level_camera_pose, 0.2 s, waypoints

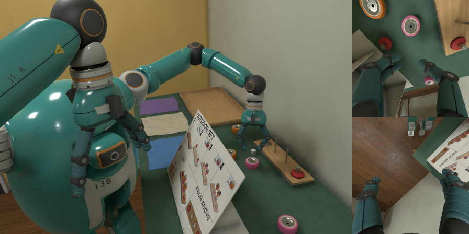R -132 255 362, 1 100 0, 57 -1 82, 126, tips 0 -75 146, 12 74 147, -12 74 147. L 246 536 804, -5 98 -18, 94 -2 -34, 37, tips 0 27 145, 12 -27 147, -12 -27 146. Base. Camera 667, -4 43 90, 100 9 0
R467564340501600500557499582126t500500500i500500500m500500500 L562634451495598482594498466037t500500500i500500500m500500500 B500500500

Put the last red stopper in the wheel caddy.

L556635453492598484589499454037t500499500i500501500
